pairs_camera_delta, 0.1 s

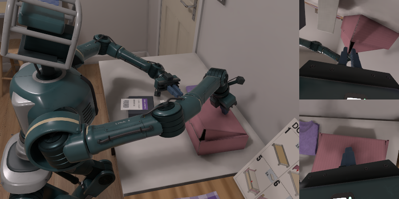R 306 46 1136, 33 60 73, 51 53 -67, 0. L 127 -21 1226, 47 56 -68, 87 -20 45, 12. Base. Camera 830, 3 -79 -61

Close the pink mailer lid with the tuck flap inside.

R: position x=-1 y=+5 z=+4 rotation rx=-0.4 ry=-0.4 rz=+0.3 | L: position x=+0 y=-2 z=-1 rotation rx=+0.9 ry=-0.8 rz=+0.2 | base forward=+0 left=+0 turn_left=+0.0
